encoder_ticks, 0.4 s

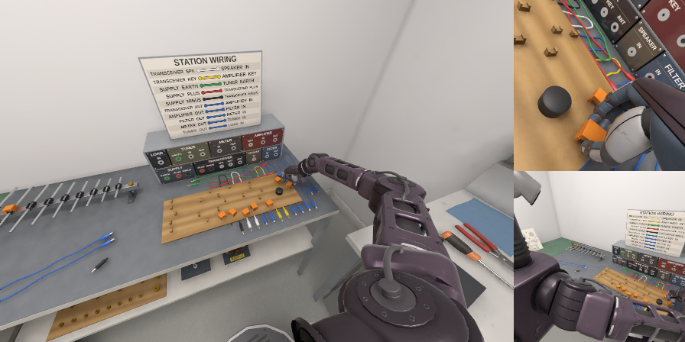R joints 50 65 -65 67 95 -38 -26, 532 -426 887, 0 0 -100, 96 27 0, 18, tips 13 24 104, 20 55 105, 5 55 105, -8 34 52, -17 33 47. Torso joints 726. Base. Head -28 42. Camera 125 -43 1454, 65 -35 -67, -47 -88 0
2615,2792,1310,2811,3134,1614,1757,18,13,24,104,20,55,105,5,55,105,-8,34,52,-17,33,47,726,0,0,2048,1729,2527

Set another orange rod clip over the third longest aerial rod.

2744,2811,1267,2914,3000,1533,1990,3,14,33,102,19,50,104,5,50,103,-8,34,49,-17,34,44,726,0,0,2048,1730,2527
